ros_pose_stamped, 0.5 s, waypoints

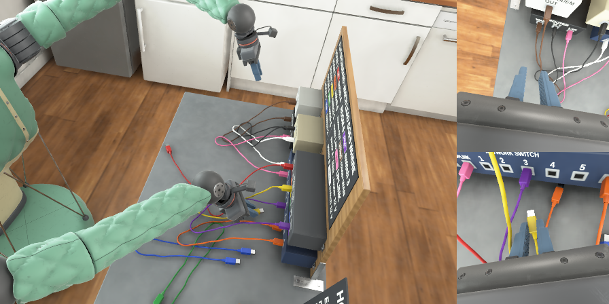R 972 -30 37, 60 33 -73, 48 -88 0, 14. L 888 415 213, 39 2 -92, 6 -100 0, 22. Camera 968 -636 902, -10 68 -72, 97 23 8
right_pose: {position: {x: 0.9720, y: -0.0305, z: 0.0373}, orientation: {x: -0.902, y: -0.229, z: -0.354, w: 0.093}}
right_gripper: {position: 0.0140}
left_pose: {position: {x: 0.8881, y: 0.4147, z: 0.2125}, orientation: {x: -0.979, y: -0.029, z: -0.200, w: 0.004}}
left_gripper: {position: 0.0219}

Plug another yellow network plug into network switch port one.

right_pose: {position: {x: 0.9730, y: -0.0202, z: 0.1422}, orientation: {x: -0.917, y: -0.157, z: -0.360, w: 0.064}}
right_gripper: {position: 0.0001}
left_pose: {position: {x: 0.8873, y: 0.4149, z: 0.2135}, orientation: {x: -0.979, y: -0.029, z: -0.200, w: 0.004}}
